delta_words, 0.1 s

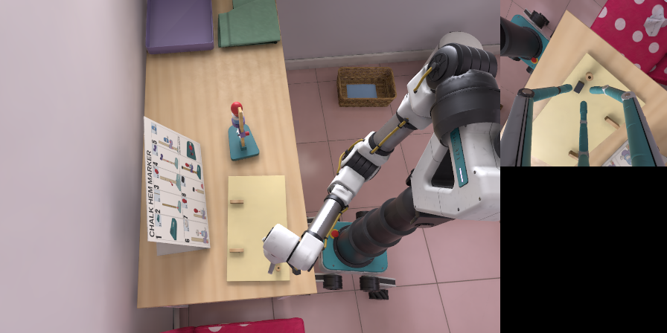R 66 1238 169, 0 100 1, -99 1 -17, 37, tips 0 -33 199, 18 10 201, -18 10 201. Camera 2063, -2 93 37, 100 2 0

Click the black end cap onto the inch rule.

R left 1 down 17 away 2 close 4t500500500i497498500m504498500
